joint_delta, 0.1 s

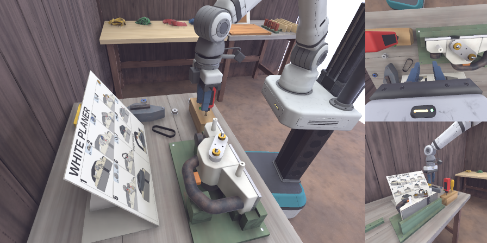R joints -35 32 87 0 61 20, 542 334 202, 0 0 -100, -26 97 0, 33. Torso joints 519. Base. Camera 620 842 537, -3 -78 -63, -100 0 4

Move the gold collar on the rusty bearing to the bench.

R446507488500505563500 B500500500
